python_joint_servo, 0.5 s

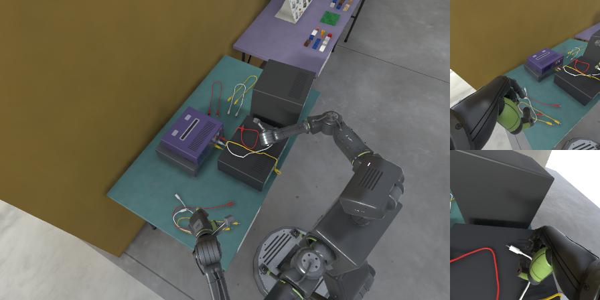R joints 80 29 -96 85 53 -108 162, 550 -239 156, 30 -5 -95, -17 -99 0, 11, tips 17 28 107, 18 65 108, 6 44 74, -10 40 66, -22 39 59. L joints 87 95 -58 120 106 -71 36, 379 336 418, 1 -42 -91, -100 0 -1, 11, tips 18 -28 106, 17 -66 108, 7 -43 74, -10 -40 66, -21 -40 59. Torso joints 452. Base. Camera 138 497 1391, 37 -36 -86, -70 -71 0
right.servo_j([1.394, 0.509, -1.670, 1.492, 0.927, -1.880, 2.823])
right.gripper.move(0.011)
right.move_thumb(0.017, 0.028, 0.107)
right.move_index(0.018, 0.065, 0.108)
right.move_middle(0.006, 0.044, 0.074)
right.move_ring(-0.010, 0.040, 0.066)
right.move_little(-0.022, 0.039, 0.059)
left.servo_j([1.513, 1.660, -1.005, 2.087, 1.858, -1.236, 0.635])
left.gripper.move(0.011)
left.move_thumb(0.018, -0.028, 0.106)
left.move_index(0.017, -0.066, 0.108)
left.move_middle(0.007, -0.043, 0.074)
left.move_ring(-0.010, -0.040, 0.066)
left.move_little(-0.021, -0.040, 0.059)
torso.move(0.452)
base.move(0.000, 0.000, 0.000)

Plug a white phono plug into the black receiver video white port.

right.servo_j([1.374, 0.492, -1.669, 1.460, 0.919, -1.877, 2.844])
right.move_thumb(0.017, 0.028, 0.106)
right.move_index(0.017, 0.066, 0.107)
right.move_little(-0.021, 0.040, 0.059)
left.move_index(0.017, -0.066, 0.107)
left.move_little(-0.022, -0.040, 0.059)
base.move(0.000, 0.000, 0.001)
